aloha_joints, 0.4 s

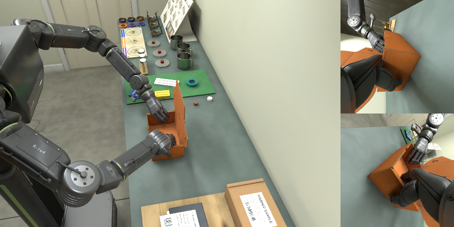R joints 59 35 -83 80 87 -39 -64, 557 -91 36, 34 -3 -94, -3 100 -4, 22, tips 12 23 104, 18 58 105, 3 58 105, -10 55 102, -23 56 92. L joints 58 43 -93 86 101 -10 -79, 555 103 28, 56 -12 -82, -3 99 -16, 4, tips 10 -33 102, 19 -48 104, 3 -50 104, -11 -52 102, -24 -54 92. Torso joints 831. Base. Camera 493 -759 889, 8 72 -69, 99 -13 -2
[1.013, 0.750, -1.627, 1.501, 1.760, -0.177, -1.381, 0.05, 0.010, -0.033, 0.102, 0.019, -0.048, 0.104, 0.003, -0.050, 0.104, -0.011, -0.052, 0.102, -0.024, -0.054, 0.092, 1.028, 0.619, -1.445, 1.397, 1.520, -0.683, -1.122, 0.27, 0.012, 0.023, 0.104, 0.018, 0.058, 0.105, 0.003, 0.058, 0.105, -0.010, 0.055, 0.102, -0.023, 0.056, 0.092, 0.831, 0.000, 0.000, 0.000]

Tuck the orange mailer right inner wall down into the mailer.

[0.975, 0.736, -1.601, 1.475, 1.772, -0.166, -1.436, 0.00, 0.016, -0.055, 0.092, 0.017, -0.037, 0.100, 0.003, -0.043, 0.102, -0.010, -0.049, 0.101, -0.023, -0.050, 0.091, 1.016, 0.618, -1.430, 1.379, 1.559, -0.682, -1.169, 0.03, 0.015, 0.052, 0.092, 0.017, 0.042, 0.100, 0.004, 0.048, 0.102, -0.010, 0.051, 0.101, -0.024, 0.054, 0.092, 0.830, 0.000, 0.000, 0.000]
